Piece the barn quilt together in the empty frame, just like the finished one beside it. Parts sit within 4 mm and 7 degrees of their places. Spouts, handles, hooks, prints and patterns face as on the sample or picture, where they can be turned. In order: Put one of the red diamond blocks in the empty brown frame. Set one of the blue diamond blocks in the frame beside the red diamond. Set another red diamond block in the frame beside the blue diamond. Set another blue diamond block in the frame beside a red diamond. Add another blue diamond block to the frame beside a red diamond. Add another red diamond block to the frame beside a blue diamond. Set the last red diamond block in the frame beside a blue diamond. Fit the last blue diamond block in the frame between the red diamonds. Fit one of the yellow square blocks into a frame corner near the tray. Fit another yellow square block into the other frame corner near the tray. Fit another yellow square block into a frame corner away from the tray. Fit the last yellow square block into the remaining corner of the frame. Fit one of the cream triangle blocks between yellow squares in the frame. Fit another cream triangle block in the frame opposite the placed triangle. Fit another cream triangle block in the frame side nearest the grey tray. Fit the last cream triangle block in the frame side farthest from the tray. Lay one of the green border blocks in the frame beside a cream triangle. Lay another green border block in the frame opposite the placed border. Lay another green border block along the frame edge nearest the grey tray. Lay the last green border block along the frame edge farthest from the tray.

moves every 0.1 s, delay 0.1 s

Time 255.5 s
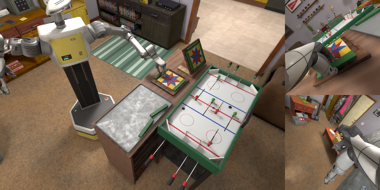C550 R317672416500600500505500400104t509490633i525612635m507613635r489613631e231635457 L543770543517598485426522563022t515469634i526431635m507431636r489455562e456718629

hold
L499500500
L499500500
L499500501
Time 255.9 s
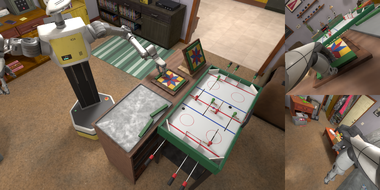C550 R317672416500600500505500400104t509490633i525612635m507613635r489613631e231635457 L544770543516598485426522563022t515469634i526431635m507431636r489455562e456719629

L499500501
hold
hold
hold
Lt501496499i499502499m500502499
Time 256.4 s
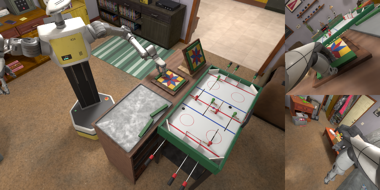C550 R317672416500600500505500400104t509490633i525612635m507613635r489613631e231635457 L544771543517598485426522563022t515469634i526431635m507431636r489455562e456719629

Lt500501500i500501500m500501500
Li500499500m500499500
hold
Lt500501500i500498500m500498500
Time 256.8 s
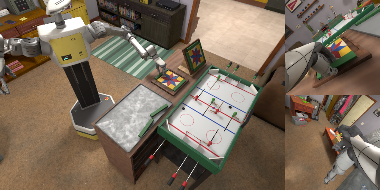C550 R317672416500600500505500400104t509490633i525612635m507613635r489613631e231635457 L544771543517598485426522563024t515471635i526430635m507429636r489455562e456719629

Li500498500
Lt500502500i500497500m500497500
Lr500501505
Lr500501506
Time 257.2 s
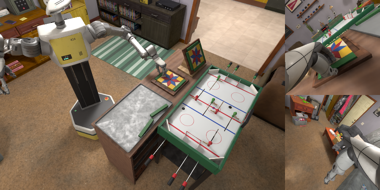C550 R317672416500600500505500400104t509490633i525612635m507613635r489613631e231635457 L544770543517598485426522563029t515472635i526427635m507427636r489455563e456719629

Lr500501506
Lr500501505
hold
L500497500
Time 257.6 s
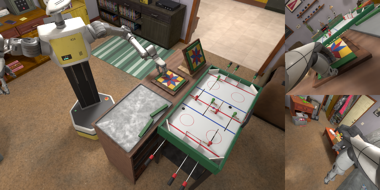C550 R317672416500600500505500400104t509490633i525612635m507613635r489613631e231635457 L544770543517598485426522563030t515472634i526427635m507426636r489457570e456719629

L500493500r500500501
L499493501
hold
hold
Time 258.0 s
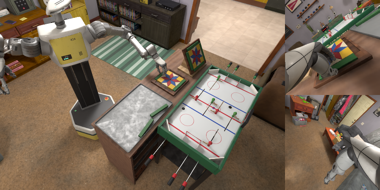C550 R317672416500600500505500400104t509490633i525612635m507613635r489613631e231635457 L544769543517598486426522563030t515472634i526427635m507426636r489457571e456718629

hold
L500494493501502500500
L500489483501504501500
L501484471502507502500
L501481461503510504500
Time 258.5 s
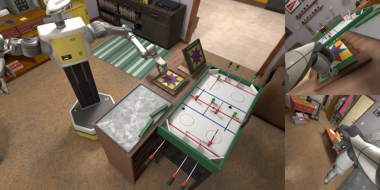C550 R317672416500600500505500400104t509490633i525612635m507613635r489613631e231635457 L544766538515598486428521566030t515472634i526427635m507426636r489457571e463714627

L500478453505511505500
L499477449506510505500
L497479447508507507500
L495481446509504507500
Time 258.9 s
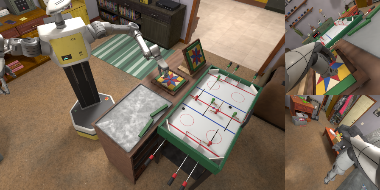C550 R317672416500600500505500400104t509490633i525612635m507613635r489613631e231635457 L544758518506599492437510577030t515472634i526427635m507426636r489457571e483703615

L493485446506500505500
L490491446503497502500
L489499447500497501500
L489504446499498500500
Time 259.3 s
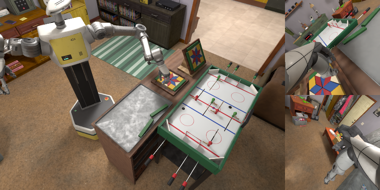C550 R317672416500600500505500400104t509490633i525612635m507613635r489613631e231635458 L541753495500600501436499577030t515472634i526427635m507426636r489457571e495704596

L490509446
L491511446499499499500
L491513447
L490513448498500499500
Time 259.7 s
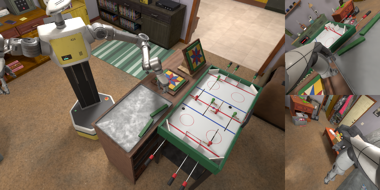C550 R317672416500600500505500400104t509490633i525612635m507613635r489613631e231635458 L538758472500600500435500576030t515472634i526427635m507426636r489457571e499716574

L491514450
L492514454
L493514461499500499500
L494513470
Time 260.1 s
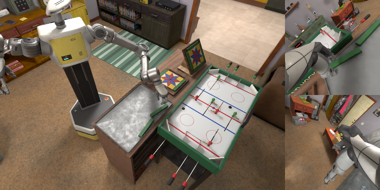C550 R317672416500600500505500400104t509490633i525612635m507613635r489613631e230635458 L534764451500600500435501576030t515472634i526427635m507426636r489457571e497723555

L496512481
L498509490
L499505497
hold
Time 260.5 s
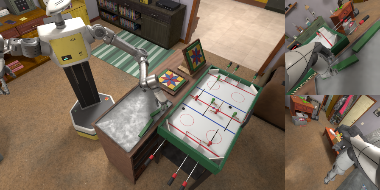C550 R316672416500600500505500400104t509490633i525612635m507613635r489613631e230635458 L533768443501600499435501576030t515472634i526427635m507426636r489457571e495726549

hold
hold
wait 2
L499503501t500501500i500498500m499499500
L498508502499501500500
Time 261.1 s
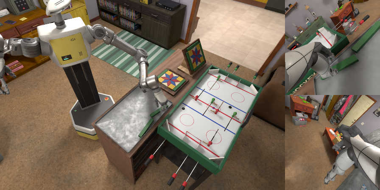C550 R316672416500600500505500400104t509490633i525612635m507613635r489613631e230635458 L533769443501600499435502576030t515473634i526426635m507426636r489457571e495726549

L498511503
L499511502
L500509501
L500507501
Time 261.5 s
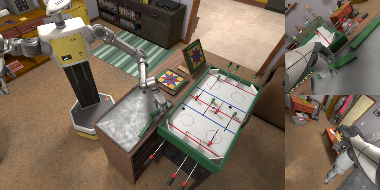C550 R316672416500600500505500400104t509490633i525612635m507613635r489613631e230635458 L533774444501600498436502577032t515473634i526425635m506425636r489457571e494728550

L500503501
hold
hold
Lt501497500i500502500m500503500
Lt501494500i500505500m500506500
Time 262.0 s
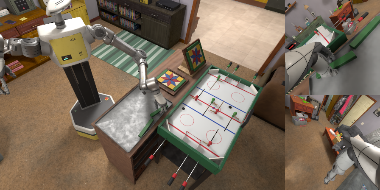C550 R316672416500600500505500400104t509490633i525612635m507613635r489613631e230635458 L533775444501600498436502576031t515473634i526425635m506426636r489457571e493729550

Lt501494500
Lt501495500i500505500m500506499
Lt500500499i500505500m500501499
Lt500497499i500501500m500502499
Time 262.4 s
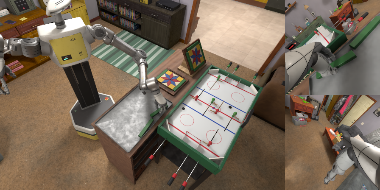C550 R316672416500600500505500400104t509490633i525612635m507613635r489613631e230635458 L533775444501600498436502577023t515470635i526431636m506430636r489457571e493729550

Lt501492498i499501499m500504498r500500499
Lt501489498i499501499r500500497
Lt501491498i499503499
Lt501492498r500500497
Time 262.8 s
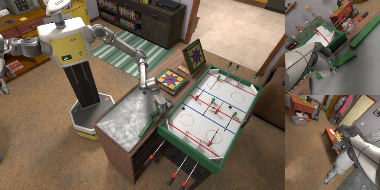C550 R316672416500600500505500400104t509490633i525612635m507613635r489613631e230635458 L533775444501600498436502576022t516468634i526430635m506430636r489456569e493729550

Lt501493498m500505498r500500497
Lt500493498r500500497
hold
L499498501t500492498m500505499r500499497
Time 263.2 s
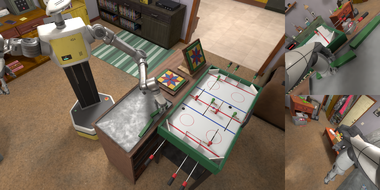C550 R316672416500600500505500400104t509490633i525612635m507613635r489613631e230635458 L533775444501600498436502576022t515468634i525430635m507430635r489456565e493729550

L500490501501500500500
L500481501502500501500
L501474503504501503500t500492498r500499499
L502471506507502506500
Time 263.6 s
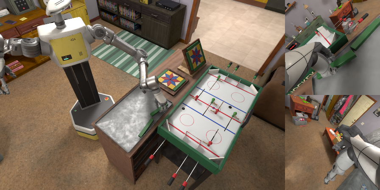C550 R316672416500600500505500400104t509490633i525612635m507613635r489613631e230635458 L533769444499600501436499577021t515468634i525430635m507430636r489455563e496725549

L503469511510506507500
L505468517510511507500
L507471525509515506500
L509474532506517504500
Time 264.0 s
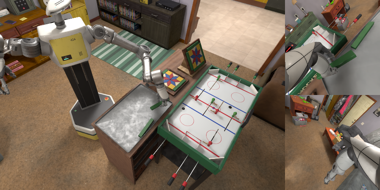C550 R317672415500600500505500400104t509490633i525612635m507613635r489613631e230635458 L535757451491598515448482584021t515468634i525430635m507430636r489455562e503713550

L509478537503518502500t500492498
L509484540501519501500t500492498
L509490540501519501500t500492498
L508493539500519501500t500492498
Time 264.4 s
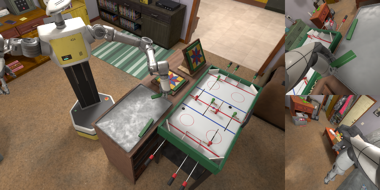C550 R317672416500600500505500400104t509490633i525612635m507613635r489613631e230635458 L539750467495598520473479594021t515468634i525430635m507430636r489455562e506704563

L507498538500519500500t500492498
L506501536500518500500t500492498
L505504533500518501500t500492498
L504506530500519501500t500492498
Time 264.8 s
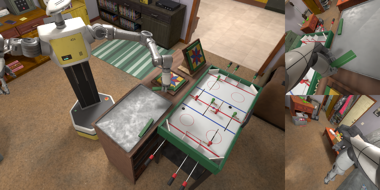C550 R317672416500600500505500400104t509490633i525612635m507613635r489613631e230635458 L541750482500598520499480598021t515468634i525430635m507430636r489455562e505698575

L503508527500519500500t500492498i500503499
L503509525500518500500t500492498
L502510523500518500500t500492498
L502511522500519500500t500492498
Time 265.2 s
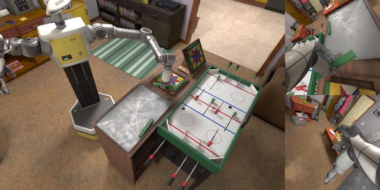C550 R317672416500600500505500400104t509490633i525612635m507613635r489613631e230635458 L543754492505598519526480595021t515468634i526430635m507430636r489455562e504696580

L502512521500519500500t500492498
L502512520500518501500t500492498
L501513518500517501500t500492498
L500513516500516500500t500492498
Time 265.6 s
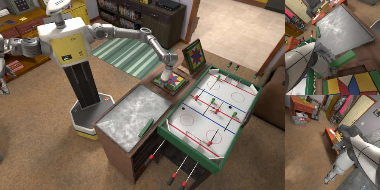C550 R317672416500600500505500400104t509490633i525612635m507613635r489613631e230635458 L544760501510598516550481585021t515468634i526430635m507430636r489455562e504698581

L500512514500514500500t500492498
L500511511500511500500t500492498
L500510507500508500500t500492498
L500509504500505500500t500492498
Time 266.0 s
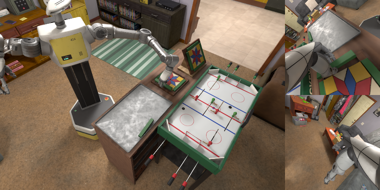C550 R317672416500600500505500400104t509490633i525612635m507613635r489613631e230635458 L545766505512598514564482575021t515468634i526430635m507430636r489455562e503700581

L499504502t500492498
Lt500492498
L499498501t500492498
L499499501t500492498
Lt500492498
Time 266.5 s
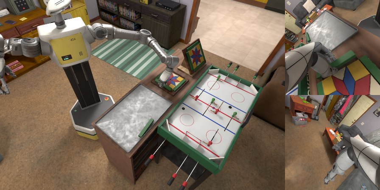C550 R317672416500600500505500400104t509490633i525612635m507613635r489613631e230635458 L545767505512598514565482574021t515468634i526430635m507430636r489455562e503700581

L499502500t500493498
L499504500t500493498
L499505501t500492499
L500505501t500492499
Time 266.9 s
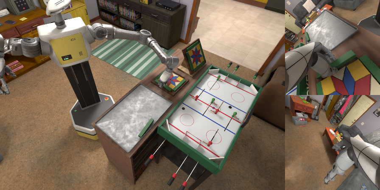C550 R317672416500600500505500400104t509490633i525612635m507613635r489613631e230635458 L545769505512598514565482574022t515468634i526430635m507430636r489455562e503702580

L500503502t500492498
L501501502t500492498
L501499503t500492498
L501499503t500492498
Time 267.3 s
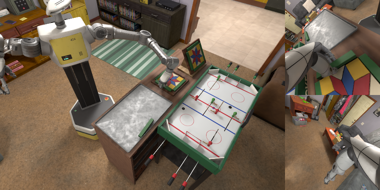C550 R317672416500600500505500400104t509490633i525612635m507613635r489613631e230635458 L545770506512598514565482574021t515468634i526430635m507430636r489455562e503702580

Lt500492498
L500499501t500492498
Lt500492498
Lt500492498
L499500501t500492498
Lt500492498
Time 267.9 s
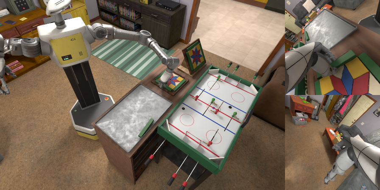C550 R317672416500600500505500400104t509490633i525612635m507613635r489613631e230635458 L546770506512598514565482574021t515468634i526430635m507430636r489455562e503702580

Lt500492498
Lt500492498
Lt500493498
Lt500493498
Lt500492498
Lt500492499
Lt500492499
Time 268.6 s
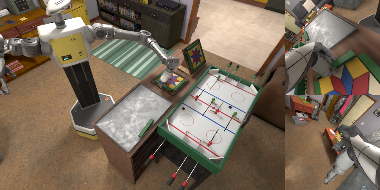C550 R317672416500600500505500400104t509490633i525612635m507613635r489613631e230635458 L546771507512598514565482574021t515468634i526430635m507430636r489455562e503702580

Lt500492498
Lt500492498
Lt500494498i500502499m500504498
Lt500498500i500501500m500502500
